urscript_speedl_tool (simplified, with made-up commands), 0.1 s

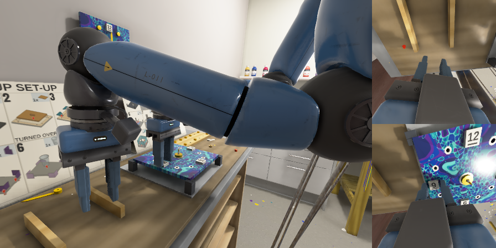R -56 210 481, 0 100 0, 52 0 86, 33. L -138 188 264, 0 100 0, 76 0 65, 34. Base. Camera 1136, 1 21 98, 100 -5 0

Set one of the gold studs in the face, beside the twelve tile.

right: speedl(in_tool([0.036, 0.102, -0.091, 0.00, -0.01, 0.26]), a=5)
right: rq_move(165)
left: speedl(in_tool([0.000, 0.000, 0.000, 0.00, 0.00, 0.00]), a=5)
left: rq_move(164)
set_base([0.000, 0.000, 0.00])
